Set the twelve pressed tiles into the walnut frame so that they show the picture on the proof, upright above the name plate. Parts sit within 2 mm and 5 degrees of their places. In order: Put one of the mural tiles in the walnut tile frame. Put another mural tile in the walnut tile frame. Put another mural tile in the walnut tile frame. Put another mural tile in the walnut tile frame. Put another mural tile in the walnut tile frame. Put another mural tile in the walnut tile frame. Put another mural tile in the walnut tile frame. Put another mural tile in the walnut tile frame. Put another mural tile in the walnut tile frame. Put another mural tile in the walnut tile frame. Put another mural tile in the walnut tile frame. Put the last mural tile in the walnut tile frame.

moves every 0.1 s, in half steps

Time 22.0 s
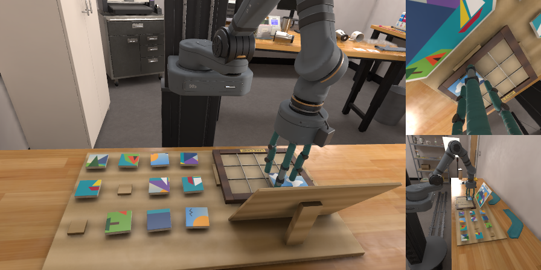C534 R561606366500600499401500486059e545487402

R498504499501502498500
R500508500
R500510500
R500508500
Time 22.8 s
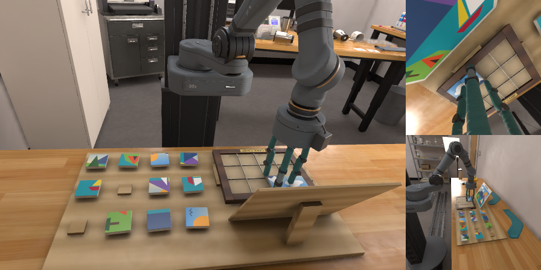C534 R560608366501600500401501487059e545488400

R500500500500500500513
hold
hold
hold
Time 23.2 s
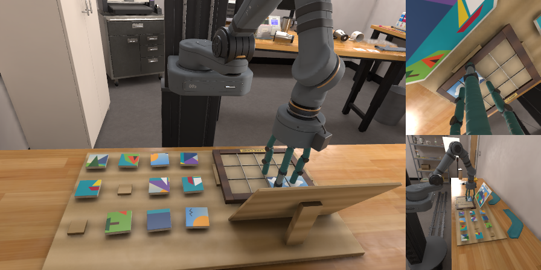C534 R560608366501600500401501487072e545488400

R500498500
R500490500
R496480500
R480474504
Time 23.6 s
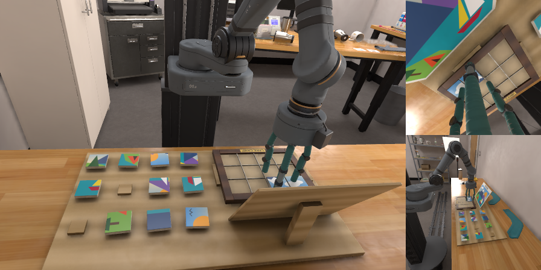C534 R560606366501600500401501487072e544487401

R463474509500498500500
R438478515
R416486518502498501500
R399492523
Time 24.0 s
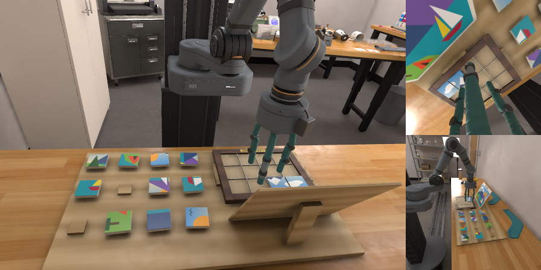C534 R550602368501600499401501486072e535482405

R389498525502498501500
R386500526
R386500526501498503500
R386500526501498503500
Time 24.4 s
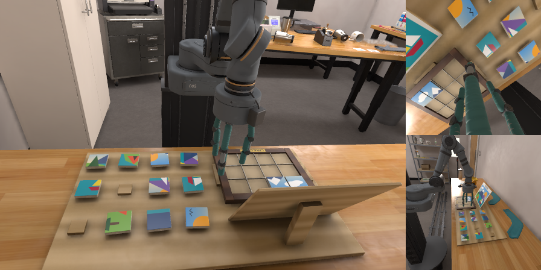C534 R523601373500600499401500484072e520479408

R386500526502498501500
R384500525502498501500e441498508
R387502524500498500500e452502508
R397506522499498502500e455506501
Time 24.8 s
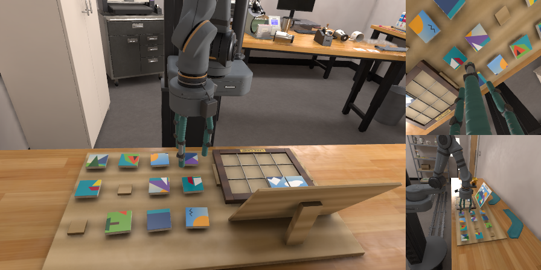C534 R497601379501600499402501482072e507478410

R407512520501498503500e456510495
R429516515501498503500e465514490
R449516509e475512493
R471512504e486510493
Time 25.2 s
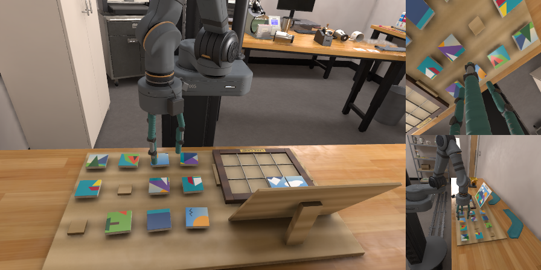C534 R481604382501600499402501481072e498480409

R488508503e495508496
R496504500
hold
hold
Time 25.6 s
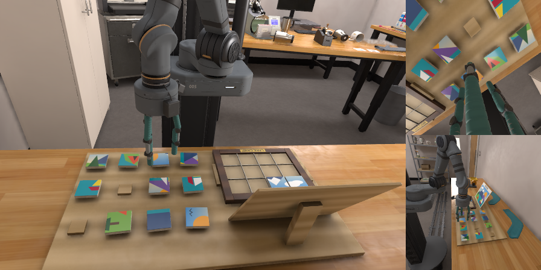C534 R479605383500600499402500481072e497481408

hold
hold
hold
hold
R498508499
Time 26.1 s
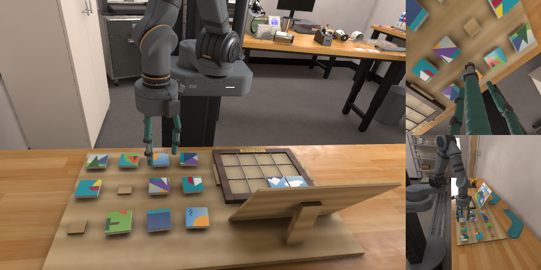C534 R479605382500600499402500481072e497481408

R497516501
R497518501
R498514499e503512495
R500510500e505508498
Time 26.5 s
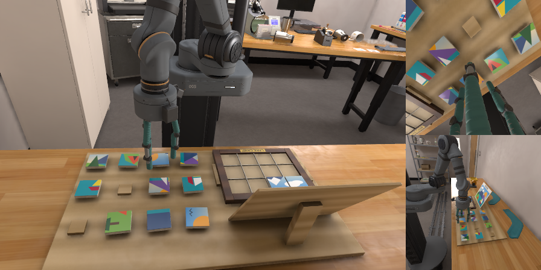C534 R479609382500600499402500481072e496483406

hold
R498502499
hold
hold
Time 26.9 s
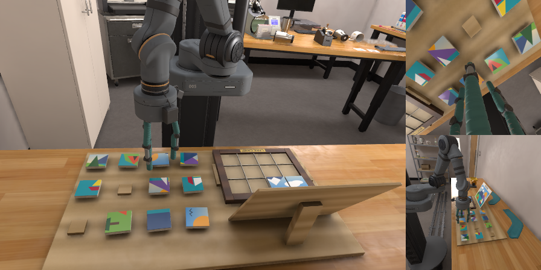C534 R479610382500600499402500481072e496484405

hold
hold
R500500500500500500476
hold
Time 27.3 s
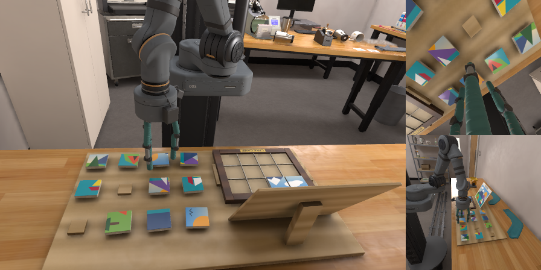C534 R479609382500600499402500481069e496484405

hold
hold
hold
hold
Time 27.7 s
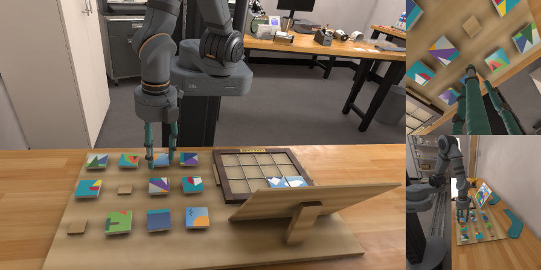C534 R479609382500600499402500481059e496484405

R500498500
R502490501
R504480500
R518474495
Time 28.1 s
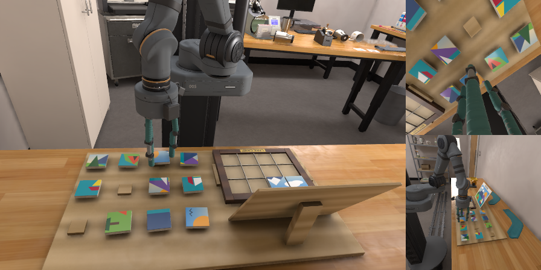C534 R480606382500600499402500481059e497482407

R536474490
R561476482502502501500
R584480476
R600488470500502500500
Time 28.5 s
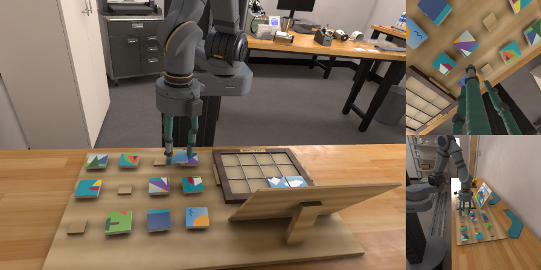C534 R495602378499600500402499482059e508480410

R610496468
R615498468500502500500
R615500468
R615500468499502497500
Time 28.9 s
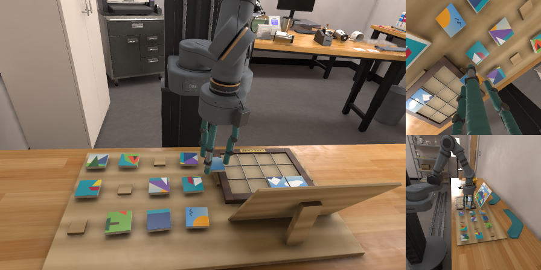C534 R520601371499600501401499484059e523481408

R613500467
R605506470497502496500
R592514473
R570516478
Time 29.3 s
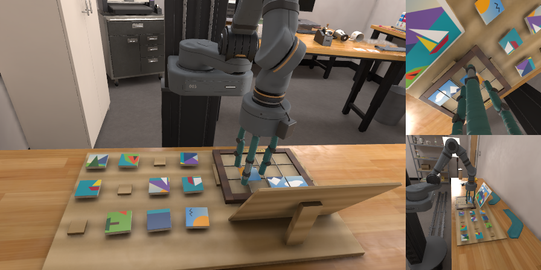C534 R542603365500600500401500485059e535485405

R550516484
R528512491
R513508495498502499500
hold
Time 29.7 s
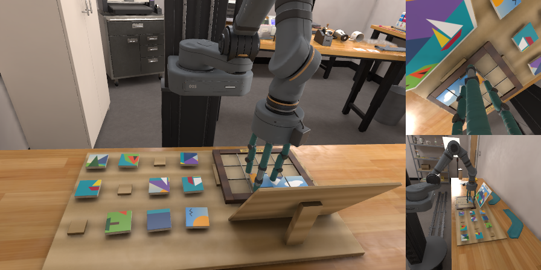C534 R547606364500600499401500486059e540488403

hold
hold
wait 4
R500502500
R498506499
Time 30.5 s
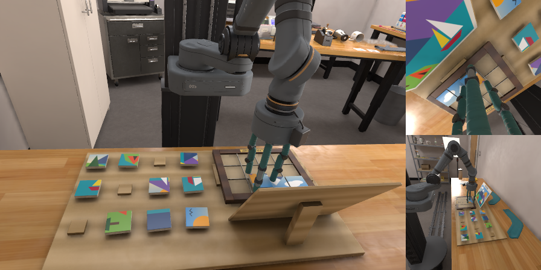C534 R547606364500600499401500486059e540488403

R498508499
R498508499
R500508500
R500508500
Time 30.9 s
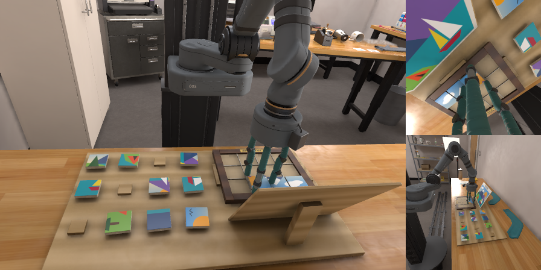C534 R547608364500600499401500486059e540489402

hold
hold
hold
R500500500500500500513
hold
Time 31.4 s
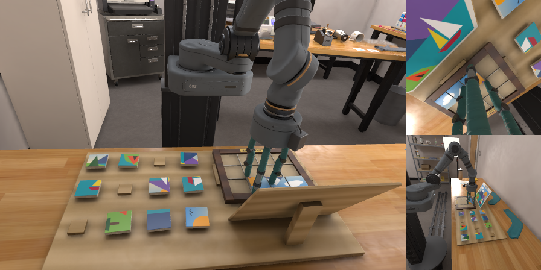C534 R547608364500600499401500486061e540489401

hold
hold
hold
hold
R500494500
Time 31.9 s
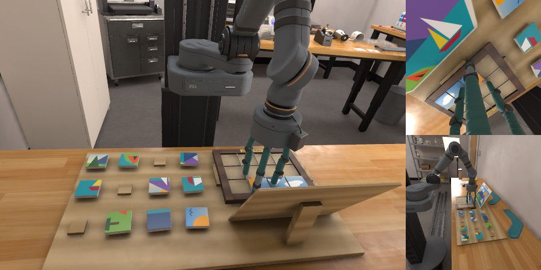C534 R547608364500600499401500486072e540489401

R500484500
R491476496
R477474492500502500500
R458478485
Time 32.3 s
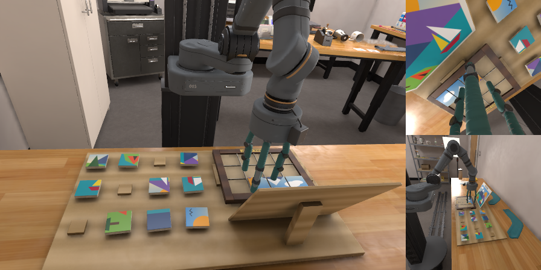C534 R545604363500600499401500486072e538487403

R439484476502502501500
R424492464502502501500
R418498455502504501500
R414500448
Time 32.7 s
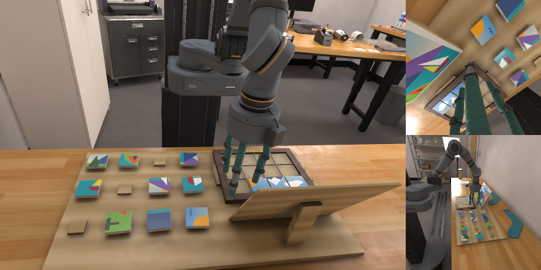C534 R532601357500600500401500488072e528487398

R416500443500504500500
R423504439
R433508440498502499500
R447512448497502501500
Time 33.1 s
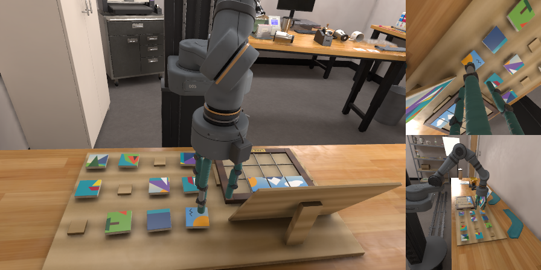C534 R513602342501600501400501490072e517492389

R461514462497502501500
R476514476
R488510488
R496506494
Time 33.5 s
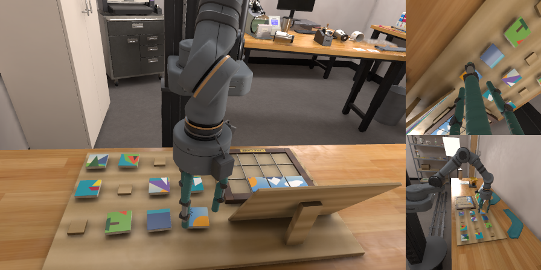C534 R507605337500600500400500491072e513496384

hold
hold
hold
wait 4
R500508500
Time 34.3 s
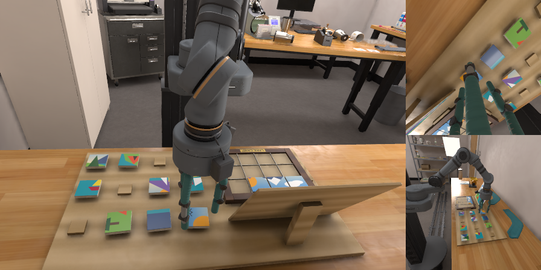C534 R507605336500600499400500491072e513496384

R502516501500502500500
R503518499
R503514499
R500510500
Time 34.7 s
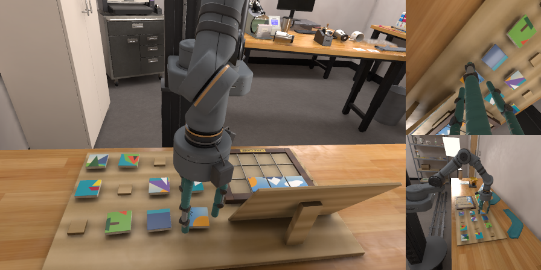C534 R507609336500600500400500492072e513497382

hold
R500502500
hold
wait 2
R500500500500500500476
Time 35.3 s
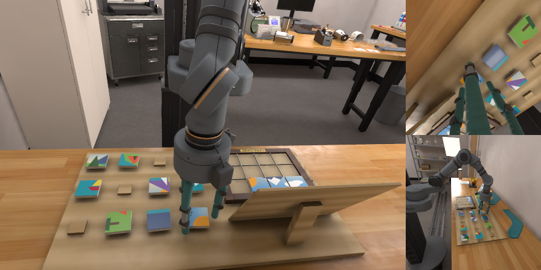C534 R507609336500600499400500492072e513498382

hold
hold
hold
hold
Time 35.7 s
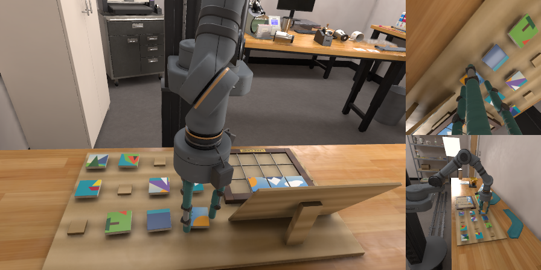C534 R507609336500600499400500492059e513498382

hold
R500494500
R499484502500498500500
R502476505500492500500
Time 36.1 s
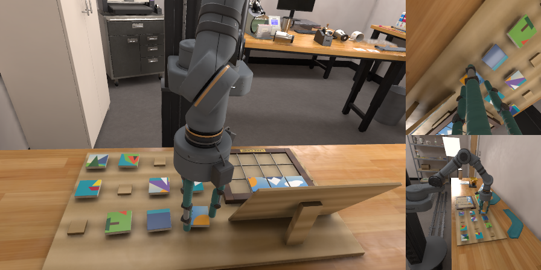C534 R507609336500600499400500492059e513497383

R506474510500484500500
R513474519502472501500
R522478528502458501500
R528484535503446499500
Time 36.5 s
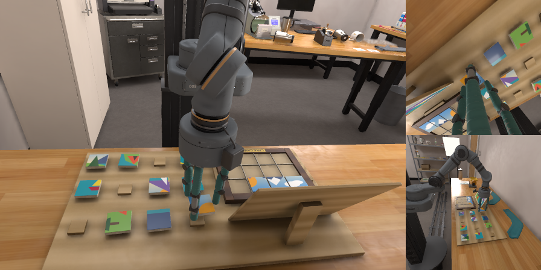C534 R510602340500600499404500471059e515492387

R532492539503438499500e524482529
R536496541503436499500
R540500541500434500500
R539500538500434500500
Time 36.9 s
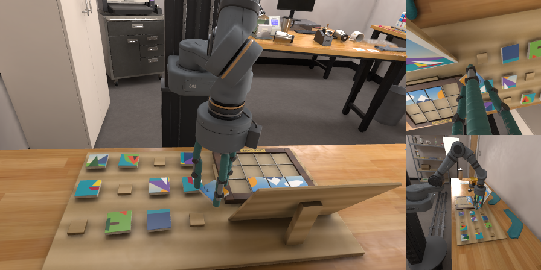C534 R517601349500600500429500430059e520488393

R540500537502434501500
R544500534503432499500
R545500530501432498500
R543502527501438498500
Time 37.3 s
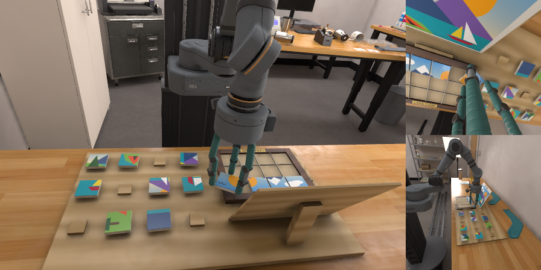C534 R527601356500600500472500404059e525485398

R540510523500444500500
R536516517500452500500
R528516511501464498500
R517512506501478498500
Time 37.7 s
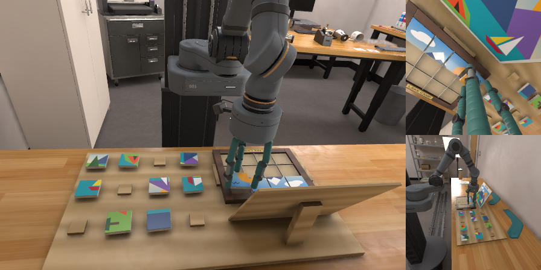C534 R535604360500600500508500400059e529485399

R507510503500490500500
R504506502500496500500
hold
hold
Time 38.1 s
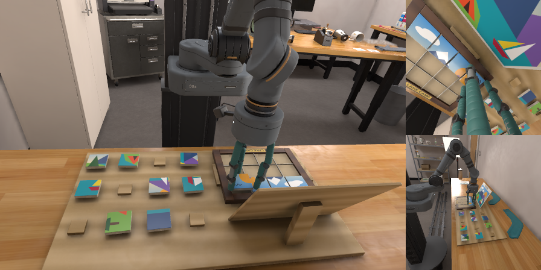C534 R536606361500600500514500401059e530486398

hold
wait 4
R500502500
R498506499498498499500
R498508499
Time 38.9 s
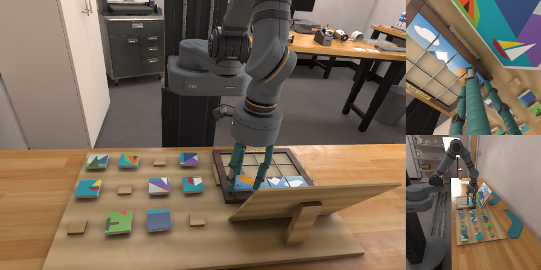C534 R535606361500600499514499401059e530486398

R498508499
R500508500
R500508500
hold
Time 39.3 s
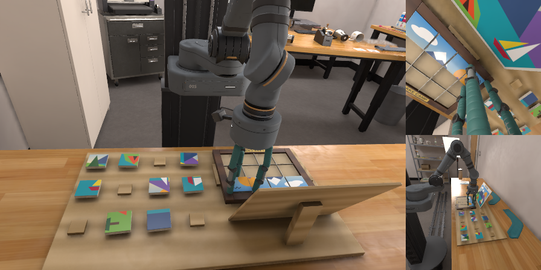C534 R535608361501600499514499401059e530487396

hold
hold
R500500500500500500513
hold
hold
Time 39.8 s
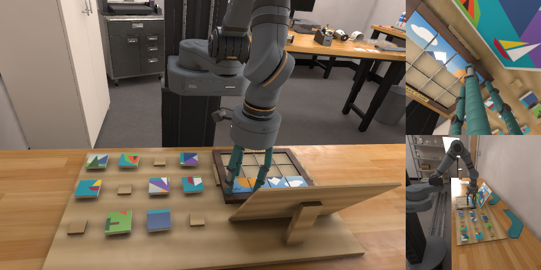C534 R535608361501600499514499401069e530487396

hold
hold
hold
R500494500
R497484501
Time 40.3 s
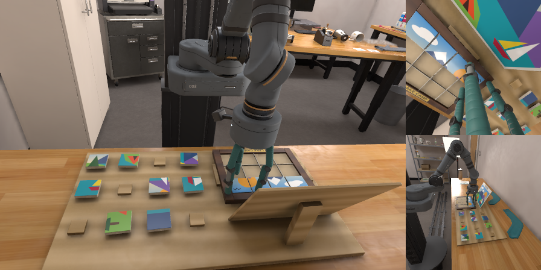C534 R535607361501600499514499401072e530486397

R488476503
R473474505
R449478509502500501500
R426484512
